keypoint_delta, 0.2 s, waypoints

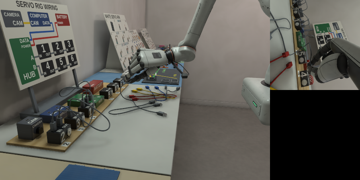R -20 255 1086, -69 64 32, -66 -40 -63, 0, tips 33 59 174, 31 87 179, 8 53 98, -14 52 85, -30 52 79. Base. Camera 344, 0 28 96, 100 -1 0

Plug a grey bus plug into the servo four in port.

R497504522497507479500508475t502512495i499486496r500499501l501500500 B500500500
